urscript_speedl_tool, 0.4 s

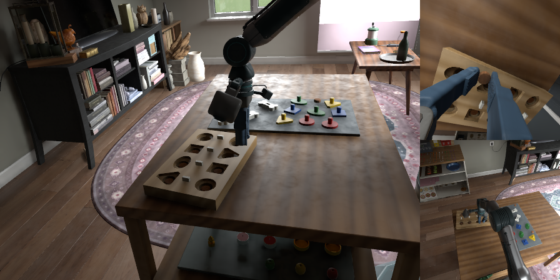R 53 458 836, -3 99 -13, -24 -13 -96, 22. Base. Camera 529, -4 47 88, 100 8 0

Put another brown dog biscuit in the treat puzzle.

speedl(in_tool([-0.080, 0.059, 0.044, 0.00, 0.00, -0.03]), a=5)
rq_move(198)
set_base([0.000, 0.000, 0.000])
